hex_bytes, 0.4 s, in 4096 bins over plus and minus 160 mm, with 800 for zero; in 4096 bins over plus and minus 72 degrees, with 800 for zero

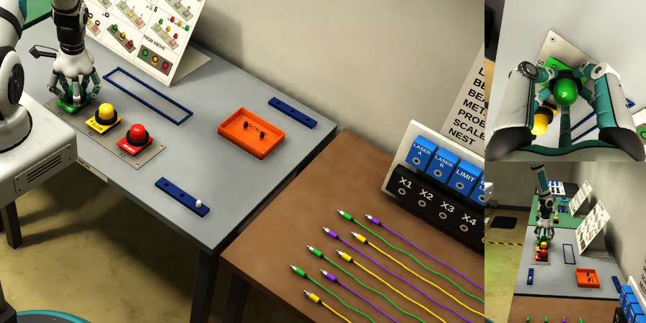R -290 1174 1317, 0 100 0, 85 0 53, 51, tips 0 -33 146, 32 -11 146, 20 27 146, -20 27 147, -32 -11 146. Base. Camera 1214, 10 72 69, 99 -13 0

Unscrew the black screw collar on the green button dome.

8008008007FD7FF31BC57800800800800800800800800800800800800800800800800800800
